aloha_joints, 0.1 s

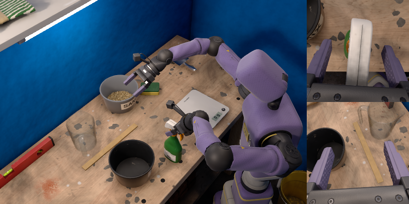R joints 124 65 -115 91 107 -32 -4, 503 -235 309, 78 39 -48, 44 -90 -1, 68. L joints 117 13 -110 114 70 -46 65, 346 -103 201, 40 -47 -79, -76 -66 0, 68. Torso joints 425. Camera 490 763 1277, -5 -69 -73, -100 9 -2
[2.048, 0.227, -1.914, 1.981, 1.229, -0.797, 1.134, 1.00, 2.169, 1.126, -2.014, 1.590, 1.866, -0.550, -0.075, 1.00, 0.425]

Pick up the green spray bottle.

[2.053, 0.219, -1.914, 1.977, 1.238, -0.804, 1.130, 0.41, 2.168, 1.126, -2.014, 1.590, 1.867, -0.551, -0.076, 1.00, 0.425]
